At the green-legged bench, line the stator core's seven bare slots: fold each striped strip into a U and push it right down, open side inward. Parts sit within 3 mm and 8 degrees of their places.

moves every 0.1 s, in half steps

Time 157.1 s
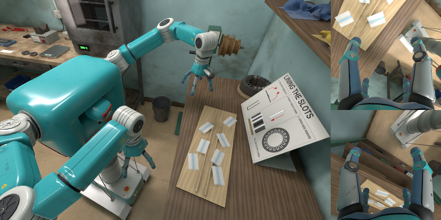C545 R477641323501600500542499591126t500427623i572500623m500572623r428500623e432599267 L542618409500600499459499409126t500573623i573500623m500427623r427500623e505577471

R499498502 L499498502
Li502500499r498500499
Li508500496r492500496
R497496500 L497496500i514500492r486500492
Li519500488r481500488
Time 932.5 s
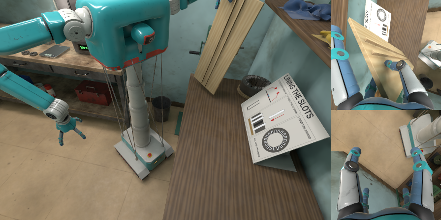C545 R384674374485597518593521469126t500427623i572500623m500572623r428500623e346566373 L574539463533583455420500441003t500505622i598500607m500488623r416500618e578530546

L481498438495502496500
L481498438494502495500
L483498436494502495500
L481498435493500496500
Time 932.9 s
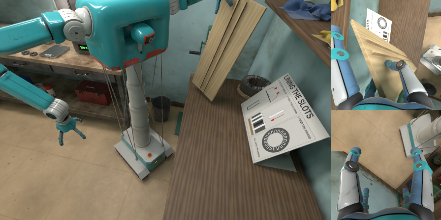C545 R384674374485597518593520469126t500427623i572500623m500572623r428500623e346566373 L571539448535580451419500442003t500505622i598500607m500488623r415500618e582531531

L481498438493500496500
L481498438492500494500
L480498437492500494500
L480498437492498494500
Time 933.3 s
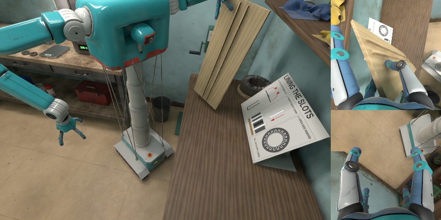C545 R384674374485597518593521469126t500427623i572500623m500572623r428500623e346566373 L567540434538576448419500441003t500505622i598500607m500488623r415500618e583531516

L480498437491496492500
L479498438489494494500
L479498438489492494500
L479500438491490492500r502500501
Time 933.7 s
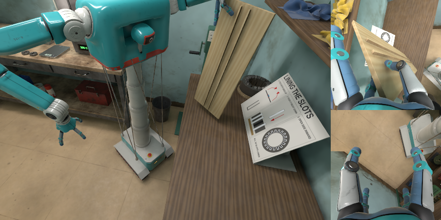C545 R384674374485597518593521469126t500427623i572500623m500572623r428500623e346566373 L564541420543572445422499438003t500505622i598500607m500488623r414500617e581530502

L479500438489490491500e479490438
L479498438491490492500e476490438
L479498438492490494500e473494439
L479502438492492494500e470498439
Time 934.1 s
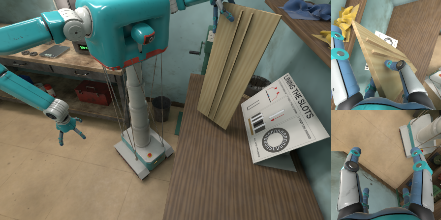C545 R384674374485597518593521469126t500427623i572500623m500572623r428500623e346566373 L560542407550567445426500432003t500505622i598500607m500488623r415500617e576529488

L481502438494492492500e469498443
L482500443494494495500e470498449
L483500449495496496500
L485500456495496496500
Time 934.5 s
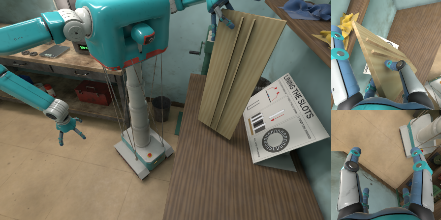C545 R384674374485597518593521469126t500427623i572500623m500572623r428500623e346566373 L557544392555564446430500428003t500505622i598500607m500488623r415500617e569529477

L487502463495496496500
L489500470
L491498477498498496500
L493498484
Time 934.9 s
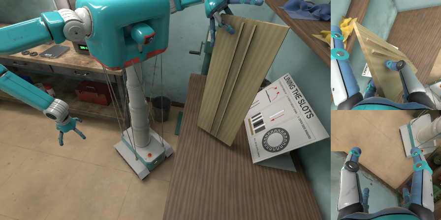C545 R384674374485597518593521469126t500427623i572500623m500572623r428500623e346566373 L555546385556563447432499427003t500505622i598500607m500488623r415500617e564530471

L493496489
L495494496497500497500
L496494502
L497494503497500497500
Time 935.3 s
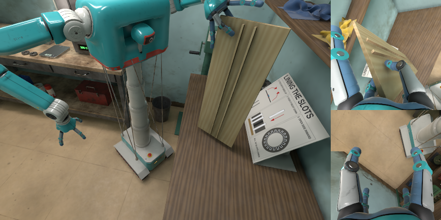C545 R384674374485597518593521469126t500427623i572500623m500572623r428500623e346566373 L554546383557563447432500426003t500505622i598500607m500488623r415500617e563530469

L497494503
hold
L497500503
L497506503500500500500
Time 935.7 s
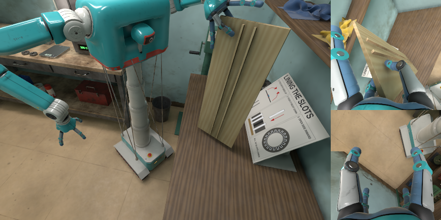C545 R384674374485597518593521469126t500427623i572500623m500572623r428500623e346566373 L555546383557563447432500426003t500505622i598500607m500488623r415500617e563530469

L497508503502500501500
L496506502502500501500
L496506502
L497506503500500500500
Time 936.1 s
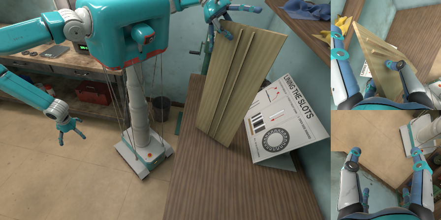C545 R384674374485597518593521469126t500427623i572500623m500572623r428500623e346566373 L554549383556565448432500426003t500505622i598500607m500488623r415500617e564532469

L497504503500500500500
L499500504500500500500
L501496508499500502500
L505494512
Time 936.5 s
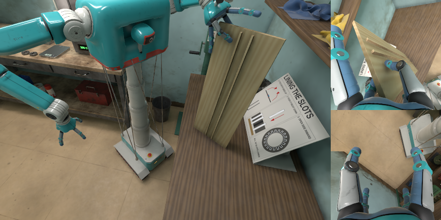C545 R384674374485597518593521469126t500427623i572500623m500572623r428500623e346566373 L555551383555566449432499426003t500505622i598500607m500488623r415500617e564533469

L510494519497498503500e514498517
L516494524496498505500e521500525
L523496529495500506500e527504533
L524498533495500509500
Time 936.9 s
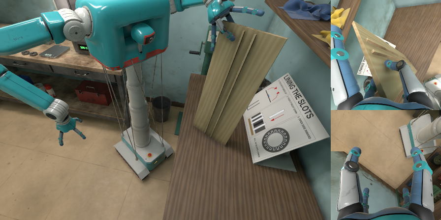C545 R384674374485597518593521469126t500427623i572500623m500572623r428500623e346566373 L559552387552568448433495426003t500505622i598500607m500488623r415500617e569533474

L525496536495498509500
L526498535495498509500
L526500535494500511500
L527502536494500511500r503500502
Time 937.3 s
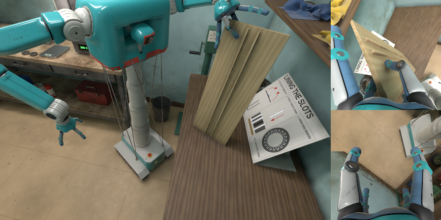C545 R384674374485597518593520469126t500427623i572500623m500572623r428500623e346566373 L564552394548570447434488426003t500505622i598500607m500488622r416500618e575536483

L527502536495500509500
L526504535497500510500r502500501
L526506535495500512500r501500501
L526508535495500512500e520512548
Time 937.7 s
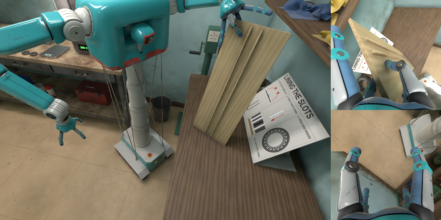C545 R384674374485597518593520469126t500427623i572500623m500572623r428500623e346566373 L570553402542571443435479426003t500505622i598500607m500488622r418500619e580540492

L527510533497500510500r499500499
L527510533497500510500
L526512532497500510500r502500501
L526514532497500510500
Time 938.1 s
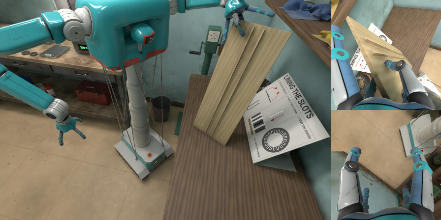C545 R384674374485597518593520469126t500427623i572500623m500572623r428500623e346566373 L576556409536572441437472427003t500505622i598500607m500488622r419500620e584543502

L526514532495500512500r499500500
L526516532497500513500
L526516532497500513500
L524518530497502510500r501500500
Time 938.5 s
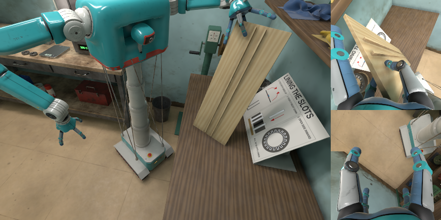C545 R384674374485597518593520469126t500427623i572500623m500572623r428500623e346566373 L582558416530573439440465428003t500505622i598500607m500488622r419500620e586547513

L521520531497502510500
L518522531497500513500
L517524532497500513500
L516526531497502513500
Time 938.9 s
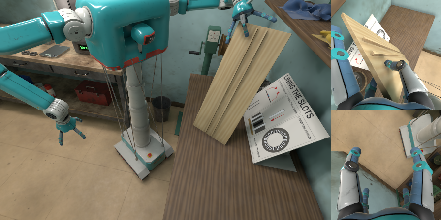C545 R384674374485597518593520469126t500427623i572500623m500572623r428500623e346566373 L587561423525573436443457430003t500505622i598500607m500488622r421500621e587550523

L516526531497502513500e496508549
L514528530497502513500
L513532529498502512500
L511532527498502512500
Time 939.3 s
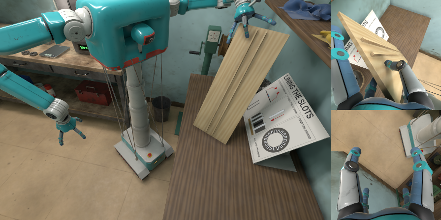C545 R384673375485597518593520469126t500427623i572500623m500572623r428500623e346566373 L592565431519572433446451432003t500505622i598500607m500488622r421500621e585551534

L508532525498502512500
L505530519498502512500
L500526513
L496524505502502507500
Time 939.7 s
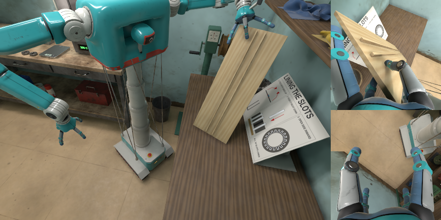C545 R384673375485597518593520469126t500427623i572500623m500572623r428500623e346566373 L595568436515571431448446434003t500505622i598500607m500489622r421500621e584552542

L494520498
L492516494502500504500
hold
hold
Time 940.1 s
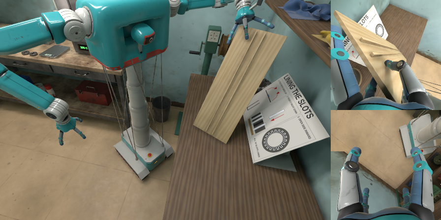C545 R384673375485597518593520469126t500427623i572500623m500572623r428500623e346566373 L595569437515571431449445433003t500505622i598500607m500489622r421500621e583552543

L491514492505504507500
L491514492506504508500
L491512492505504507500
hold
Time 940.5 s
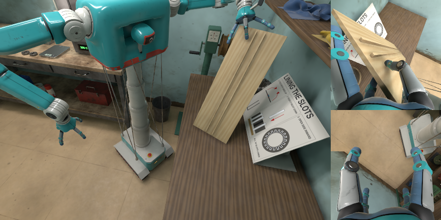C545 R384673375485597518593520469126t500427623i572500623m500572623r428500623e346566373 L595569437512572432450445433003t500505622i598500607m500489622r421500621e584552542

L492512494
hold
hold
L494508495
L494506498
